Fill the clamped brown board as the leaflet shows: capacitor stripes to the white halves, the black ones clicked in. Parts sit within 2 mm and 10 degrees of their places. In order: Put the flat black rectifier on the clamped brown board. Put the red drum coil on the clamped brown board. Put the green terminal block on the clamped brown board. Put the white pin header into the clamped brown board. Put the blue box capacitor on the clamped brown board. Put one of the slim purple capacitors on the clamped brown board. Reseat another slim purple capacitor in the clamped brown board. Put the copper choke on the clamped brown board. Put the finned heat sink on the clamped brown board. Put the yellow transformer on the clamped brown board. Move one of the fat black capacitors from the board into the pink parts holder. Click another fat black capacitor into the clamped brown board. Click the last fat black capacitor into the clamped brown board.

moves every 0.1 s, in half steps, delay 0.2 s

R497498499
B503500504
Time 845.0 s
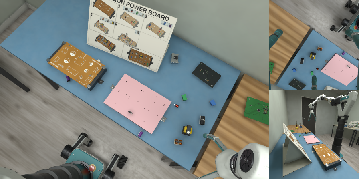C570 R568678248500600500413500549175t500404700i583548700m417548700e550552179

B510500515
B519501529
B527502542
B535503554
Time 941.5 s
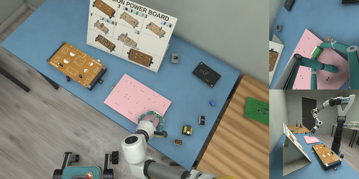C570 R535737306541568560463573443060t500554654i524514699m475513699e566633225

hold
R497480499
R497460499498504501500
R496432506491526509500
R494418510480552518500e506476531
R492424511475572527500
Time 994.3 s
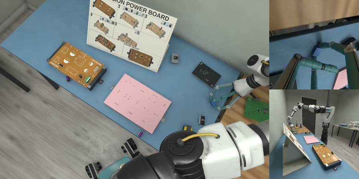C570 R609744322456588484418453469051t500554654i520510700m483510701e624607277

R497484499
R499474498
R499466498
R498468496
R497478499
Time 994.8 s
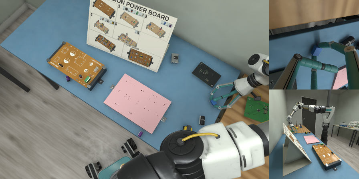C570 R609741322456588484417453468051t500554654i520509700m483510701e625605276

R497488499
hold
hold
R457474503
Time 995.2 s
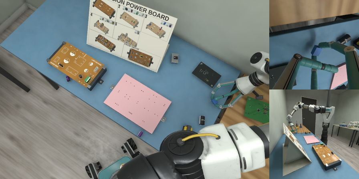C570 R609738323456588484417453468051t500554654i520509700m483510701e625604274

R413454508500502500500
R373454512499502498500
R357472515499504498500
R350490516
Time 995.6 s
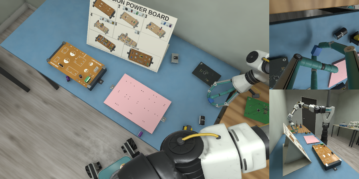C570 R598733324456589485417453469051t500554654i520508700m483510701e624599273

R349496517500504500500
R349498517500504500500
R350498516500504500500
R350498516500504500500
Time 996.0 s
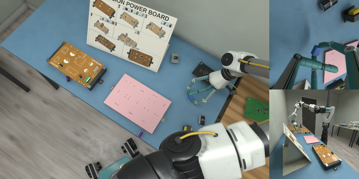C570 R572732327457589485416454471051t500554654i520508700m483510701e622598278

R349498517500504500500
R348496515500504500500
R348496515500506500500
R349496514
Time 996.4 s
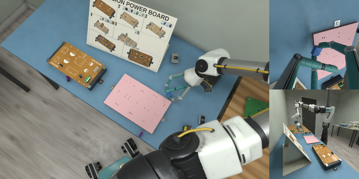C570 R545732330457589485415455473051t500554654i520508700m483510701e620604289

R349500514500506500500
R354508514
R369518514500504500500
R410528507
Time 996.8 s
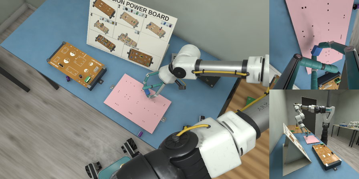C570 R519732333457589486414455475051t500554654i520508700m483510701e616620301

R456532501
R488524497
hold
hold
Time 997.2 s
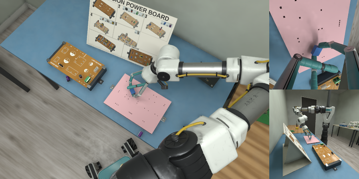C570 R508737335457589486414455476051t500554654i520508700m483510701e612631307

hold
hold
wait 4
R501502497500502504500
R501508497501502506500
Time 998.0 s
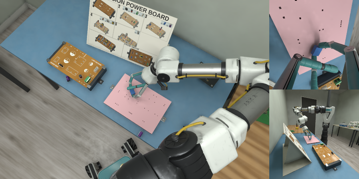C570 R508738335457589486414455476051t500554654i520508700m483510701e612631307

R503510496501502506500
R499510498
hold
hold
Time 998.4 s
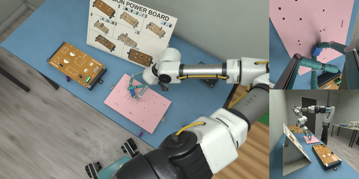C570 R508740335454588487415452477051t500554654i520508700m483510701e612631306

hold
hold
Ri503502500m497502500
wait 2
Ri502502500m497502500
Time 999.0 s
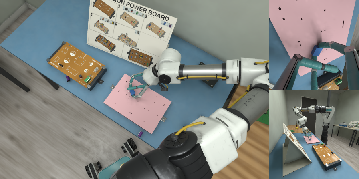C570 R508740335454588487415452477053t500554654i521509700m482511700e612631307

Ri501502500
Ri500502500m498501499
hold
Ri500501500m499501499
Ri500501500
hold
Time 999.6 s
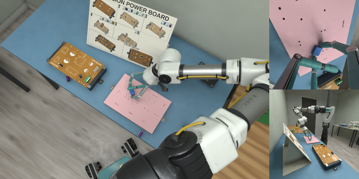C570 R508740335454588487415452477058t500554654i523513700m477514699e612631307

hold
R500486496
R501470497499500503500
R509434500495496513500
R518414505491490528500
R527446509488486544500
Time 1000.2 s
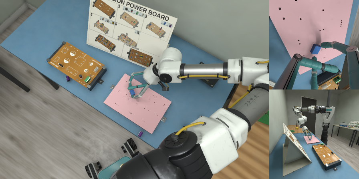C570 R509736335452586486417450477059t500554654i523513700m477514699e613628305

R529500510483484552500
R521528512484488545500
R508520507491492528500
R502504499497496512500
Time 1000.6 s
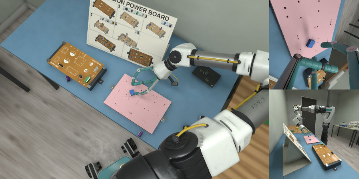C570 R512731336433569474435428477059t500554654i523513700m477514699e614625304

R499498494
hold
hold
R491516495500500500500
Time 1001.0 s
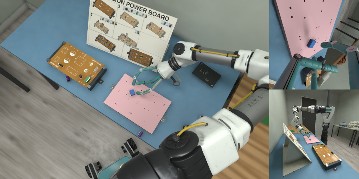C570 R513731336429565472439424477059t500554654i523513700m477514699e614627305

R480544490501502502500
R473558486
R476552487
R485532492500500500500
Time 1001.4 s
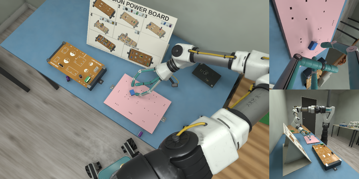C570 R510738335429565472440424477059t500554654i523513700m477514699e612631307

hold
hold
hold
Ri498499500m502499500
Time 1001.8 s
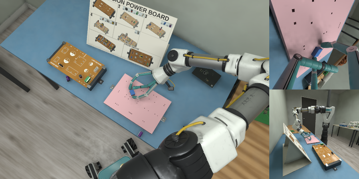C570 R508742334429564472440423477059t500554654i523513700m477514699e611634308

Ri496498500m503498500
hold
Ri496498500m503498500
Ri496498500m503498500
Rm503498500
Ri496497499
Ri495497498m503498500
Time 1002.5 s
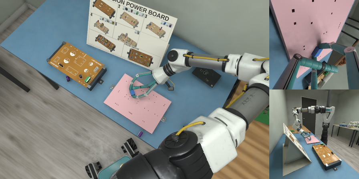C570 R508742334429564472440423477052t500554654i518511700m481511700e611634308

Ri494497498
hold
Rm504499500
Ri495499499m506499499
hold
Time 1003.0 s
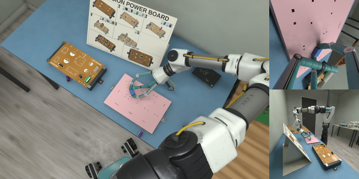C570 R508742334429564472440423477051t500554654i517510699m480511700e611634308

hold
R498488496
R498476496
R498466496
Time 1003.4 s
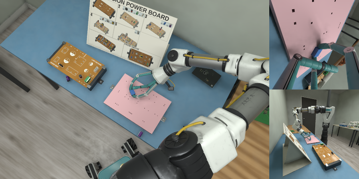C570 R508742334429564472440423477051t500554654i517510700m481511701e611634308

R499464498
R499474498
hold
hold
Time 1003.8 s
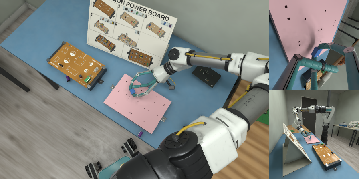C570 R508736334429565473440424477051t500554654i517509700m481511701e612631306

hold
R473454508505486491500
R445414520509470482500
R406404536518450469500
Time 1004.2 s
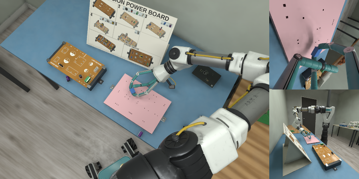C570 R508735335430565471439424476051t500554654i517509700m481511701e612630307

R382428545529436459500e402600596
R363458557539426457500e348618626
R352476562546422458500
R348486557553418463500
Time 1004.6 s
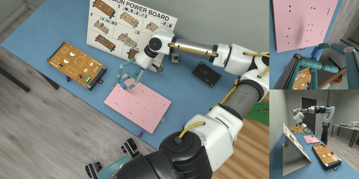C570 R491723341457582462440443444051t500554654i517509700m481511701e598645320

R349490550559416470500
R351492545562416477500
R354494543564416485500
R359496543565416493500
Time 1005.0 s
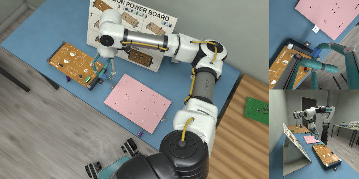C570 R467722353490597479470477407051t500554654i517509700m481511701e561656338

R363498543565414502500e391498517
R368500543565414511500e428500508
R370504544562414519500e458506500
R374506547558414528500
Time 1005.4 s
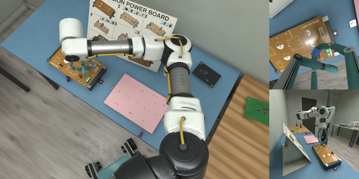C570 R443721363493599514520515403051t500554654i517509700m481511701e539656343

R375508549554414534500
R382518550548416541500
R394532546541424540500
R431540533528448531500
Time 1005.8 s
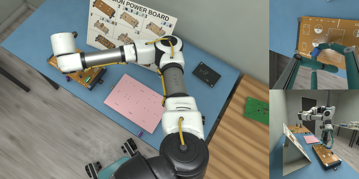C570 R418721374463587533556550434051t500554654i517509700m481511701e536659342

R467540514515472517500
R492528502
R499516498
hold
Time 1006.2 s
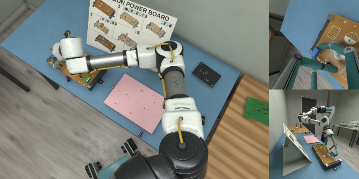C570 R408727378445577533562564454051t500554654i517509700m481511701e538664340

hold
R500500496
hold
hold
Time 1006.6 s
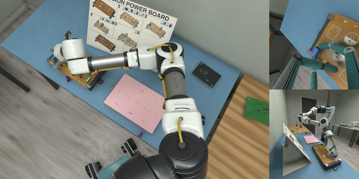C570 R408728378444576533561564454051t500554654i517509700m481511701e538664339

hold
R500498496
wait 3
R501502497
R501504497
R501508497
R499508498
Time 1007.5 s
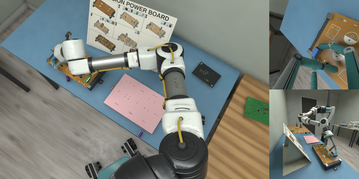C570 R408728378444576533561564454051t500554654i517509700m481511701e539665339

R498506496
hold
hold
hold
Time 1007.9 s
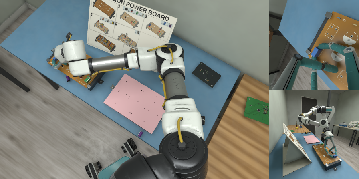C570 R408730378444576533561564454051t500554654i517509700m481511701e539665339

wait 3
R499496498
hold
hold
R499502498
R499506498
hold
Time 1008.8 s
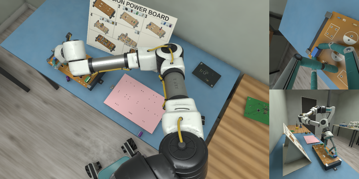C570 R408730378444576533561564454051t500554654i517509700m481511701e539665339

hold
hold
Ri503502500m497502500
Rm496502500
Ri502501499
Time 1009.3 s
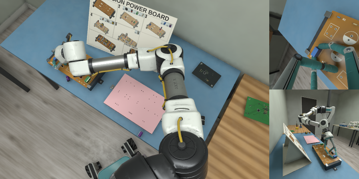C570 R408731378444576532561564454051t500554654i518509700m481511701e538666339

Ri503502500
Ri504502500
Rm500500499
Ri504503500
Ri504504501
Ri503505501
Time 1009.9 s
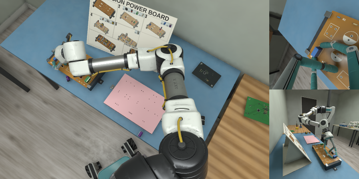C570 R408731378444576533561564454058t500554654i523513699m477513700e538666339

Ri501504501
R501500497498500501500
Ri500504501
Ri499504501
R499496498500500500500i499504501
R498480496
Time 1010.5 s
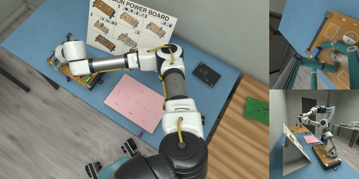C570 R408731378444576532561564454058t500554654i523513699m477513700e539666339

R498460496i500505501
R499436498i501502501
R498426496i501498500
R499442498i501497499
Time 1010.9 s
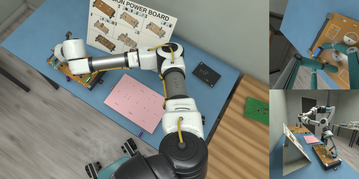C570 R408725378444576532561564454059t500554654i522517700m477513700e539663340

Ri500497499m500501500
hold
hold
hold
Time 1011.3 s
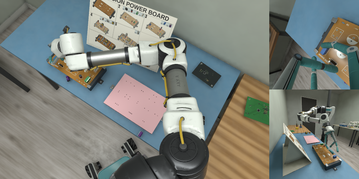C570 R408719378444576532561564454058t500554654i523514700m477513700e540660341

B501503497
B502509492
R498496496 B503516487
R495496494 B504523481
B505529475
